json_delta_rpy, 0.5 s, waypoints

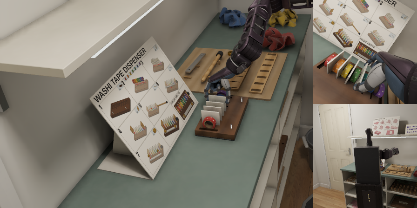R 562 -7 69, 9 24 -97, 96 -27 3, 38, tips 13 4 105, 13 71 105, 6 38 53, -9 36 47, -18 35 43. Base. Camera 530 1129 785, 18 -83 -53, -98 -12 -14

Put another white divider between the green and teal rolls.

{"arm": {"position": {"x": 2.0, "y": -0.7, "z": -7.6}, "rotation": {"roll": 0.5, "pitch": 1.3, "yaw": 0.0}, "grip": 0.28, "thumb": {"thumb_x": -0.3, "thumb_y": 15.1, "thumb_z": -0.1}, "index": {"index_x": 1.1, "index_y": -15.0, "index_z": -1.5}, "middle": {"middle_x": 0.0, "middle_y": 0.0, "middle_z": -0.1}, "ring": {"ring_x": 0.3, "ring_y": -0.2, "ring_z": -0.2}, "little": {"little_x": 0.6, "little_y": -0.9, "little_z": 0.9}}, "base": {"forward": 0.1, "left": 0.4, "turn_left": 0.0}}
